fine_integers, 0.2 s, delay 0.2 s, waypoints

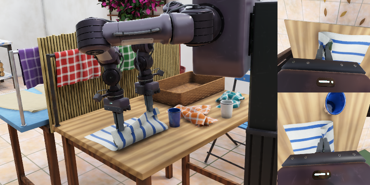R 375 -23 101, -12 3 -99, -94 31 12, 2. L 404 176 87, -11 4 -99, 94 -31 -12, 8. Camera -248 1131 583, 48 -83 -29, -87 -49 -5
37482,-2285,10094,18020,-24776,-1452,219,40433,17618,8673,-24591,-17825,1000,753

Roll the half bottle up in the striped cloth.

40169,-3153,8514,17744,-24364,-2368,269,42727,16844,8309,-24054,-17422,1698,661
